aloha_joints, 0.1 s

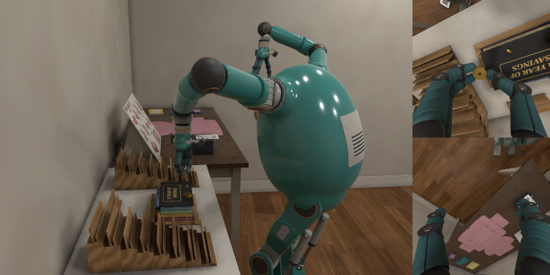R joints 107 95 -58 109 116 -110 -45, 386 -343 367, 0 0 -100, 0 100 0, 126, tips 0 -75 146, 12 74 147, -12 74 147. L joints 98 123 -107 142 -95 62 150, 251 406 99, 1 0 -100, -37 93 -1, 18, tips 0 17 145, 12 -18 146, -12 -18 146. Torso joints 450. Base. Camera -577 1273 576, 61 -74 -28, -77 -64 1
[1.713, 2.145, -1.871, 2.472, -1.658, 1.085, 2.612, 0.14, 0.000, 0.017, 0.145, 0.012, -0.018, 0.146, -0.012, -0.018, 0.146, 1.863, 1.661, -1.009, 1.902, 2.019, -1.920, -0.785, 1.00, 0.000, -0.075, 0.146, 0.012, 0.074, 0.147, -0.012, 0.074, 0.147, 0.450, 0.000, 0.000, 0.000]

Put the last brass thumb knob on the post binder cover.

[1.673, 2.278, -1.883, 2.451, -1.636, 1.065, 2.549, 0.02, 0.000, 0.006, 0.141, 0.012, -0.009, 0.143, -0.012, -0.010, 0.144, 1.865, 1.661, -1.008, 1.902, 2.019, -1.922, -0.784, 1.00, 0.000, -0.075, 0.146, 0.012, 0.074, 0.147, -0.012, 0.074, 0.147, 0.450, 0.000, 0.000, 0.000]
